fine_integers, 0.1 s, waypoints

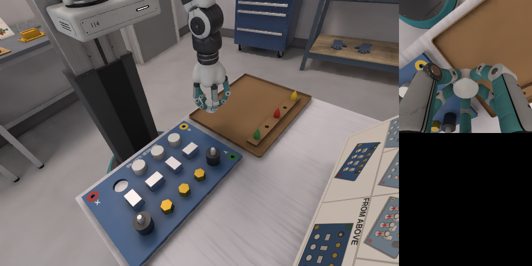R 509 83 98, 0 1 -100, 100 4 0, 34, tips 0 -24 146, 24 -8 146, 15 20 146, -15 20 146, -23 -7 146. Camera 874 -326 513, -51 48 -71, 74 67 -8
50921,8280,9772,-21729,-22674,-93,3354,0,-2425,14603,2365,-758,14565,1493,2023,14600,-1470,2010,14614,-2321,-744,14604

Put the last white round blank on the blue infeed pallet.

50136,505,9731,-21836,-22595,-20,1884,0,-74,13254,-686,193,12514,-457,-729,12450,531,-740,12464,830,357,12453
